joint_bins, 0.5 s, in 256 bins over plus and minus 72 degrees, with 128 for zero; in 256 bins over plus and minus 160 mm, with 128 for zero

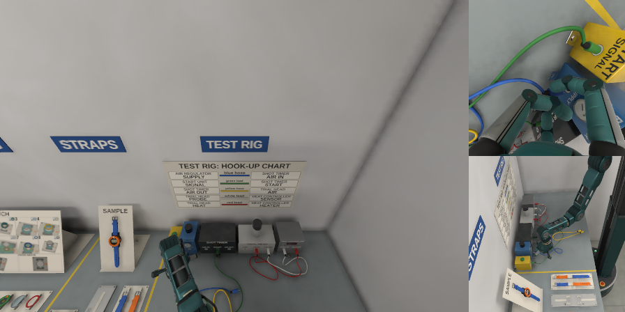R joints -35 20 76 7 -104 45, 472 229 838, 49 -8 -87, 86 -14 49, 22, tips 0 30 106, 12 7 137, -12 7 136. Torso joints 753. Base. Head 0 33. Camera 120 0 1668, 84 0 -55, 0 -100 0

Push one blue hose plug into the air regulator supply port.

130 131 123 131 129 129 12 128 128 128 128 128 128 128 128 128 128 128 128 128 128 128
